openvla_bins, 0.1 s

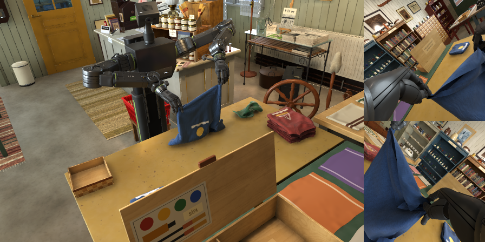R -25 -54 1401, 29 90 32, 69 4 -73, 0, tips 18 60 93, 17 72 108, 5 28 99, -11 57 103, -23 58 91. L 200 -201 1432, 9 96 26, -6 -26 96, 0, tips 10 -41 103, 18 -38 104, 3 -44 106, -11 -38 102, -23 -40 92. Base. Camera 888, -8 -85 -52

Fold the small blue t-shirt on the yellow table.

131 136 127 128 128 128 0 128 128 128 128 128 128 128 128 128 128 128 128 128 128 128 133 137 126 128 128 128 0 128 128 128 128 128 128 128 128 128 128 128 128 128 128 128 128 128 128
